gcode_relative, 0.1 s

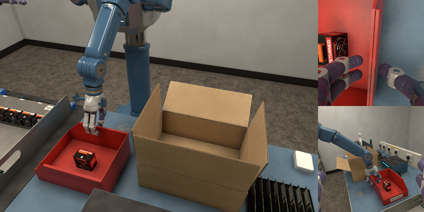R 542 -255 452, 36 93 -6, 93 -36 -3, 126, tips 0 -75 146, 12 74 147, -12 74 147. L 702 155 98, 19 0 -98, -98 -1 -19, 24, tips 0 21 146, 12 -20 146, -12 -20 146. Camera 1211 546 690, -75 -22 -63, -29 96 0

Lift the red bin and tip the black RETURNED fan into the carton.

T2 G91 G1 X0.3 Y0.2 Z-18.0 A0.0 B0.0 C0.0 S21.5
T2 M100 (thumb) 0.0 -2.8 0.6
T2 M100 (index) 0.0 2.2 0.0
T2 M100 (middle) 0.0 2.7 -0.1
